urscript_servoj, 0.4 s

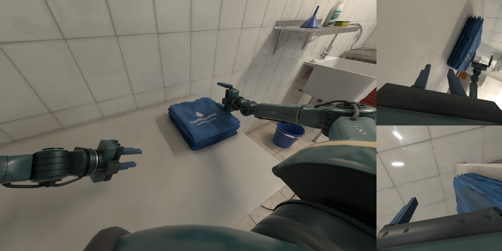R joints 63 72 -86 76 -83 -16 81, 635 -518 944, 99 1 -11, -11 0 -99, 110. L joints 111 31 -132 115 -130 7 -42, 442 -10 914, 26 -72 -64, 21 -61 77, 41. Torso joints 361. Base. Head -28 40. Camera 104 -40 1298, 68 -36 -64, -47 -88 0
servoj([1.1000, 1.2617, -1.4977, 1.3192, -1.4514, -0.2879, 1.4162]) # right
rq_move(1) # right
servoj([1.9313, 0.5340, -2.3085, 2.0103, -2.2697, 0.1161, -0.7310]) # left
rq_move(159) # left
set_torso([0.361])
set_base([0.000, 0.000, 0.0000])
set_head([-0.4886, 0.6979])

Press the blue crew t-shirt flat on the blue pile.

servoj([1.0886, 1.2524, -1.5009, 1.3059, -1.4713, -0.3018, 1.4366]) # right
set_base([0.000, 0.000, -0.0003])
